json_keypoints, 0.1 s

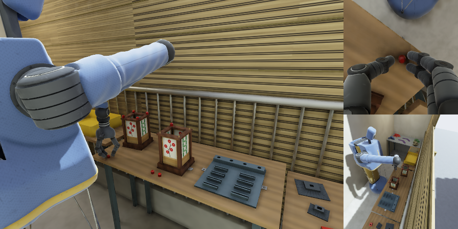R 395 260 22, 0 0 -100, -71 71 1, 26, tips 0 -25 177, 15 24 178, -15 24 178. Base. Camera -55 -762 595, 67 68 -31, 70 -71 -4
{"arm": {"points": [395.8, 259.8, 141.5, 411.4, 243.9, 21.4, 379.0, 276.5, 21.6], "thumb": [0.0, -24.8, 176.9], "index": [15.2, 23.6, 178.0], "middle": [-15.2, 23.6, 178.3]}, "base": [0.0, 0.0, 0.000]}

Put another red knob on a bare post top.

{"arm": {"points": [396.1, 259.6, 135.8, 411.7, 244.1, 15.6, 379.4, 276.6, 15.9], "thumb": [0.0, -24.0, 176.9], "index": [15.2, 23.6, 177.9], "middle": [-15.2, 24.1, 178.3]}}
